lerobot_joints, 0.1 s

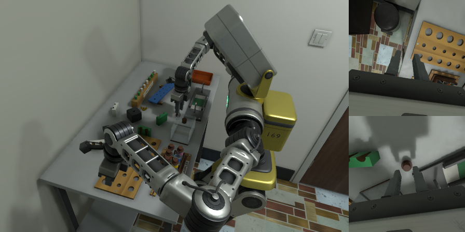R joints 108 55 -118 132 -91 74 93, 321 -196 49, 0 0 -100, -33 -95 1, 27. L joints 125 73 -115 107 -84 85 33, 436 361 170, 21 -1 -98, 0 -100 1, 27. Torso joints 386. Base. Camera 179 792 833, 13 -76 -64, -97 -22 6
{"right_j1.pos": 108.3, "right_j2.pos": 55.1, "right_j3.pos": -118.0, "right_j4.pos": 131.9, "right_j5.pos": -90.7, "right_j6.pos": 73.9, "right_j7.pos": 93.4, "right_grip.pos": 25, "left_j1.pos": 125.2, "left_j2.pos": 72.7, "left_j3.pos": -115.3, "left_j4.pos": 107.2, "left_j5.pos": -84.1, "left_j6.pos": 84.8, "left_j7.pos": 32.6, "left_grip.pos": 25, "t1.pos": 386.2, "forward.pos": 0.0, "left.pos": 0.0, "turn_left.pos": 0.0}

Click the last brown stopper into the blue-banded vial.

{"right_j1.pos": 105.2, "right_j2.pos": 54.9, "right_j3.pos": -119.3, "right_j4.pos": 130.9, "right_j5.pos": -94.2, "right_j6.pos": 71.5, "right_j7.pos": 93.5, "right_grip.pos": 25, "left_j1.pos": 125.2, "left_j2.pos": 72.7, "left_j3.pos": -115.3, "left_j4.pos": 107.2, "left_j5.pos": -84.1, "left_j6.pos": 84.8, "left_j7.pos": 32.6, "left_grip.pos": 25, "t1.pos": 386.2, "forward.pos": 0.0, "left.pos": 0.0, "turn_left.pos": 0.0}
